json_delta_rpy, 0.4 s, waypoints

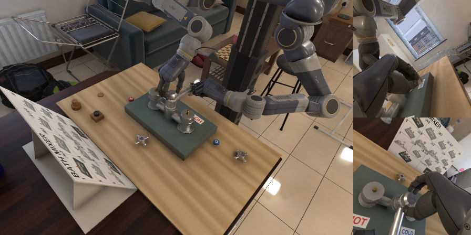R 470 1 177, 1 0 -100, 99 -13 1, 37, tips 15 19 125, 24 71 125, 6 72 125, -10 43 56, -22 42 51. L 345 28 125, 13 -70 -70, -12 69 -71, 0, tips 15 -42 124, 24 -52 125, 6 -50 125, -10 -41 61, -22 -40 55. Base. Camera 938 414 713, -53 -43 -73, -68 72 7

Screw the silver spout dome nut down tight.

{"right": {"position": {"x": -1.2, "y": -1.6, "z": 0.6}, "rotation": {"roll": 0.7, "pitch": 0.2, "yaw": 43.3}, "grip": 0.42, "thumb": {"thumb_x": -0.8, "thumb_y": -1.3, "thumb_z": -0.8}, "index": {"index_x": 0.0, "index_y": 3.1, "index_z": 0.0}, "middle": {"middle_x": 0.0, "middle_y": 2.2, "middle_z": 0.1}, "ring": {"ring_x": 0.0, "ring_y": 0.0, "ring_z": 3.0}, "little": {"little_x": 0.0, "little_y": 0.0, "little_z": 3.0}}, "left": {"position": {"x": 0.1, "y": -1.1, "z": 0.0}, "rotation": {"roll": 0.1, "pitch": 0.0, "yaw": 0.0}, "grip": 0.01, "thumb": {"thumb_x": 0.0, "thumb_y": -4.4, "thumb_z": -1.3}, "index": {"index_x": -1.2, "index_y": 2.0, "index_z": -0.4}, "middle": {"middle_x": -0.3, "middle_y": 2.3, "middle_z": -1.2}, "ring": {"ring_x": -0.1, "ring_y": 0.5, "ring_z": 0.4}, "little": {"little_x": 0.3, "little_y": 0.0, "little_z": 0.0}}, "base": {"forward": -0.1, "left": 0.1, "turn_left": 0.0}}
